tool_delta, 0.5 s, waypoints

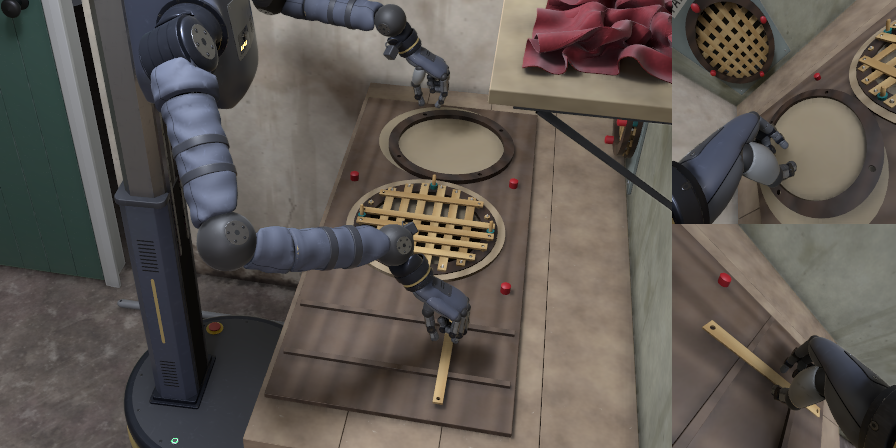R 193 1235 1181, -2 99 -14, 98 0 -18, 11, tips 15 29 125, 15 66 125, 6 43 74, -10 40 66, -21 39 59. L 216 1160 1876, 0 100 0, -98 0 21, 12, tips 15 -28 124, 15 -66 126, 6 -44 74, -10 -40 66, -21 -39 60. Base. Camera 1285, 0 63 77, 100 1 0

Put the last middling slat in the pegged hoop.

R503506521501500504499t500500500i500500500m500500500r500500501l500500499 L500500500500500500501t500500500i500500500m500500500r500500499l501500499 B500500500
